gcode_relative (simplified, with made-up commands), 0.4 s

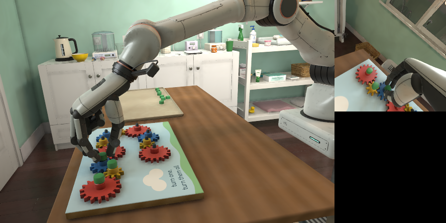R 869 198 64, 0 0 -100, 98 17 0, 14, tips 21 48 176, 33 83 178, 8 83 178, -15 61 80, -31 59 72. Base. Camera 797 786 348, -15 -94 -31, -98 18 -5

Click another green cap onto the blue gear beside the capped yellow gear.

G91 G1 X0.2 Y0.0 Z-2.4 A0.0 B0.0 C0.0 S0.0
M100 (thumb) 0.8 14.4 -5.6
M100 (index) -1.0 -7.9 -2.7
M100 (middle) -0.7 -6.2 -2.5
M100 (ring) 0.3 -1.4 1.4
M100 (little) 0.4 -0.9 1.5
